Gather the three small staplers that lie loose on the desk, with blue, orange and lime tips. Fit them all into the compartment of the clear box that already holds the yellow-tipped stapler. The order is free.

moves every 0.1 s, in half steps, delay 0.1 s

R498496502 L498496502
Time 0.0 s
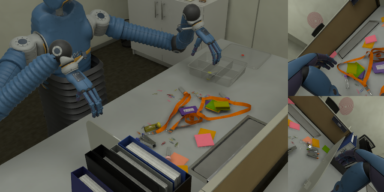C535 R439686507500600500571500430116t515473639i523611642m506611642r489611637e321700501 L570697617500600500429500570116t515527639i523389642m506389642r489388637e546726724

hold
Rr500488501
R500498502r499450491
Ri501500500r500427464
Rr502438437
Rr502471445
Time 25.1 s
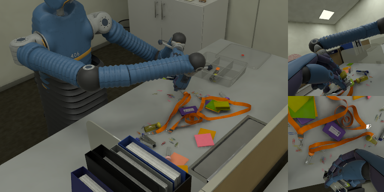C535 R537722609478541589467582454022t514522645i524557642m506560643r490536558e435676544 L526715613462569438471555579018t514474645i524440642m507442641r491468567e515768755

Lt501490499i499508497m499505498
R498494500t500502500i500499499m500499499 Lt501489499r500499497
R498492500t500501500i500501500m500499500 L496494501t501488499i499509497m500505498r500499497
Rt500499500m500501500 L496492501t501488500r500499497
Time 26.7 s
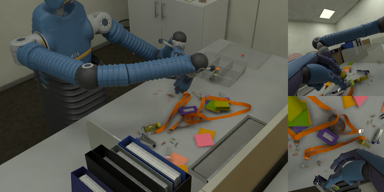C535 R538718597479543588466581452039t515515644i524569642m507569642r491532569e434674543 L528714615463570439470553579017t514474644i524441642m506443641r491464558e515766757

R430516389462514505500 L572490569510472500500e488476561
R421520381456518504500 L583494579512470500500t501487500i498509497m500506498e487472569
R423524383452518505500 L586500582514468501500t501485500i498510497e487470569
R425524390452516505500 L588508582514466501500t502483499i498511496m500507497e484474562
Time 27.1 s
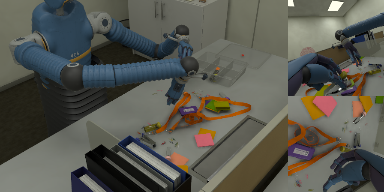C535 R526723574486563576459566437041t515514644i524569642m507569642r491531570e420666531 L543713629474574438455548576017t514473645i524441642m506443641r491464558e514760770

R430524397452516505500 L588512582515466499500t502483499i498512496m499508497e483480556
R435526402452518507500 L588518580515468499500
R442524409452518507500e473456495 L588522580515468499500
R446524418452518505500e486438508 L588528580514468501500
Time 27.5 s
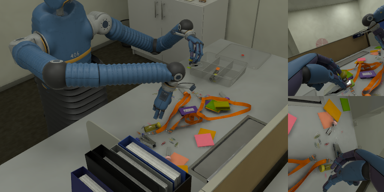C535 R512731550492585552448541425041t515513644i524569642m507569642r491531570e407657523 L562717646488580441438540567016t514473645i524441642m506443642r491464558e510756782

R449522425450518505500e495438515 L588534580514466501500
R456524434454516505500 L580538572515468499500
R464520444458514506500 L569532562513474498500
R473518458467512504500 L549524544508482500500
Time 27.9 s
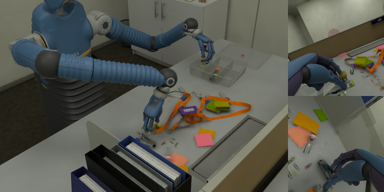C535 R502737533494597522437513423041t515513644i524569642m507569642r491531570e403645524 L581724663500585447423534554016t514473645i524441643m506443642r491464558e505754789

R483510474477508502500 L530514526506488499500
R490502486487504502500 L512504512
Lt502489500i498509497m500505498r499500499
R496498499
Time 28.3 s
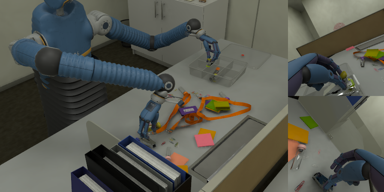C535 R499740525493600505432498426041t515513644i524569642m507569642r491531570e404644525 L589728670505587451419532549016t514473645i524441643m506443642r491464558e504754791

L498496502
hold
L498496500
R498498500 L496502497501500496500
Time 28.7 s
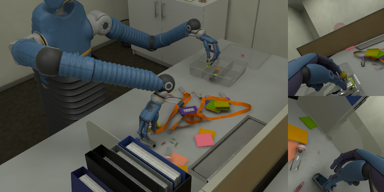C535 R498740525492600504432498426041t515513644i524569642m507569642r491531570e404644525 L590729670505587451419532549016t515474645i524441643m506444642r490464557e504754791

R498502500 L496510497503500493500
R498508500 L496518499504502491500
R498514500 L496524499504504491500
R498520500 L496528499
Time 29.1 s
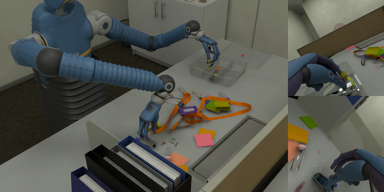C535 R499741525492600504432498426041t515513644i524569642m507569642r491531570e404645525 L590731670509588453420534550016t515474645i524441643m506444642r490464557e502755791

R498522500500500502500 L496528497
R498526500 L496530499
R498528500 L498534500
R498528500 L498538500
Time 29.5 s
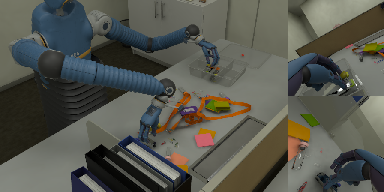C535 R499747525491600504432497426041t515513644i524569642m507569642r491531570e406648525 L590738670510588454422536551016t515474645i524441643m506444642r490464557e499759791

R498524500 L498534500t500488500
R498520502 L498528500500502498500
R498516502 L498520500500504498500
R498510500 L498512500500508500500
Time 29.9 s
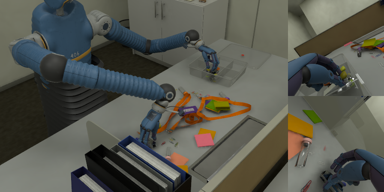C535 R499752525491600504432497426041t515513644i524569642m507569642r491531570e407651524 L590746670510588454422536551016t514474645i524441643m506444642r490464557e496762791

R496506499 L500502498500510500500
hold
hold
hold
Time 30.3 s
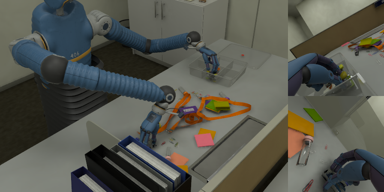C535 R499755525491600504432497426041t515513644i524569642m507569642r491531570e407653524 L590748669508588453425536555016t514474645i523442643m506444642r490464557e496761792

R498498500t500504500i500496500m500497500 Lt501494500i499504499m500502499
R498500500t500507500i500493500m500493500 L498496500t500501500i500501500m500501500
Rt500510500i500490500m500490500 L498496500500502500500i500499500m500499500
Rt500511500m500489500
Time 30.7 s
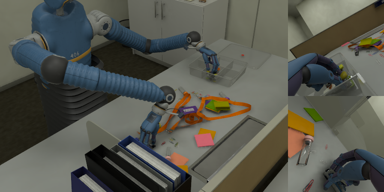C535 R499755525491600504432497426034t515517644i524565642m507566642r491531570e408653524 L590748669508588453425536555018t514475645i523441643m506444642r490464557e496761792

Rt500499500i500495500m500501500 Lt500500501i500499500m500498500
Rt500503500i499498499m500498498 L498496500500498498500t500501500i500499500m500498500
R498496502t500507500i499496498m499496497r500500498 L502496500505496493500t500505500i500494500m500494500r500500501
R498488500t500513500i499496498m499493497r500500496 L506494499509496485500t501510499i500491499m500487500r500502506
